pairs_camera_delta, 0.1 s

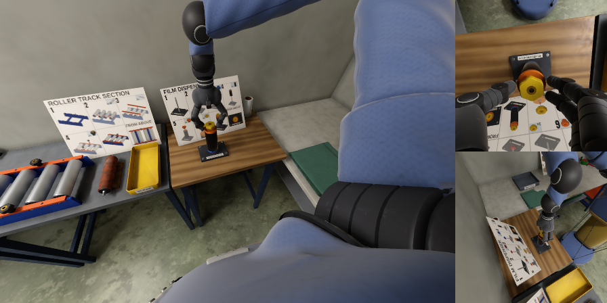R -78 -124 683, 1 66 75, -99 10 -8, 53, tips 0 -38 177, 15 37 178, -15 37 178. Camera 626, 0 -66 -76

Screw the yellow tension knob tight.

position x=+0 y=-1 z=+0 rotation rx=-0.1 ry=-15.6 rz=-17.9 grip=+1 thumb thumb_x=+0 thumb_y=-1 thumb_z=+0 index index_x=+0 index_y=+0 index_z=+0 middle middle_x=+0 middle_y=+0 middle_z=+0
